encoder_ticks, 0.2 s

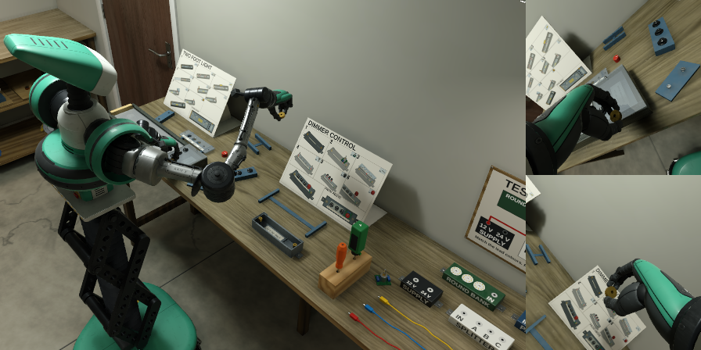R joints 71 61 -51 99 64 -60 12, 594 -280 1289, 35 -3 -94, 88 35 32, 18, tips 15 29 124, 23 62 125, 7 63 125, -10 43 56, -22 42 51. L joints 1 38 -36 125 1 -76 52, 375 147 949, 0 1 -100, -100 -6 0, 17, tips 16 -31 124, 24 -64 125, 6 -63 125, -10 -40 63, -21 -39 57. Torso joints 429. Base. Camera -494 -1367 2232, 53 57 -62, 74 -67 2
2853,2747,1464,3173,2780,1370,2181,18,15,29,124,23,62,125,7,63,125,-10,43,56,-22,42,51,2056,2476,1642,3470,2064,1179,2640,17,16,-31,124,24,-64,125,6,-63,125,-10,-40,63,-21,-39,57,429,0,0,2048

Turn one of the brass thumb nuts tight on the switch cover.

2853,2747,1465,3173,2781,1370,2180,3,15,37,122,23,58,124,6,59,124,-11,42,57,-22,42,51,2087,2603,1640,3463,2285,1368,2416,2,16,-42,120,23,-57,123,6,-57,123,-10,-40,60,-20,-39,55,429,0,0,2048
